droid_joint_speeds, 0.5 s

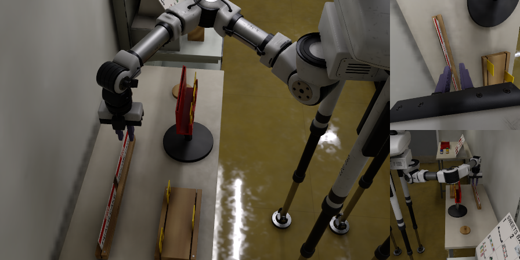R joints 40 102 -91 100 -77 87 -29, 743 95 943, -1 0 -100, -100 2 1, 20. Torso joints 623. Base. Camera 508 808 1845, 4 -64 -77, -100 -6 1

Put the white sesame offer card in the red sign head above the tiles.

[-0.22, -0.17, -0.20, -0.22, -0.17, -0.14, -0.01, 0.82, 0.000, 0.000, 0.000, 0.000]
